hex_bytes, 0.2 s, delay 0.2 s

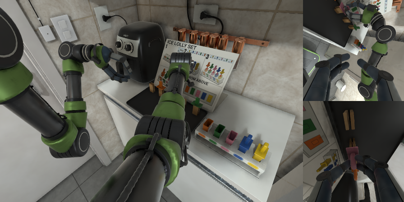R 68 464 624, -31 91 29, -70 -1 -72, 6, tips 0 -12 145, 12 11 147, -12 11 146. L -122 285 490, 76 60 -24, 59 -80 -12, 17, tips 0 18 145, 12 -17 147, -12 -17 147. Base. Camera 1489, -6 66 75, 100 9 0

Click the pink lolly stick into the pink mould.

7738006D1800800800FFF800800800800800800800800800800800800800800800DD2800800800800800800800800800800800800
